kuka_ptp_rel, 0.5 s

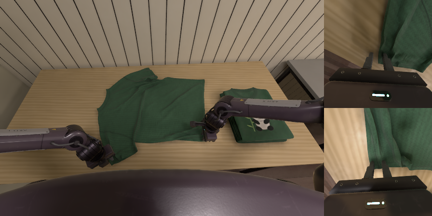R joints 72 48 -115 99 -53 -18 -133, 386 -230 15, 0 0 -100, 100 0 0, 22. L joints 70 66 -125 118 -42 -30 -15, 261 271 14, 0 0 -100, 56 -83 0, 28. Torso joints 838. Base. Head 0 58. Camera 123 0 735, 53 0 -85, 0 -100 0

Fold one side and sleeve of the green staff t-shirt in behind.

R: PTP_REL {A1 0.03, A2 -0.08, A3 0.01, A4 0.02, A5 -0.16, A6 -0.06, A7 0.15}
R: GRIP(16.9)
L: PTP_REL {A1 -0.15, A2 -0.72, A3 0.24, A4 -0.31, A5 -0.29, A6 -0.14, A7 0.61}
L: GRIP(20.3)
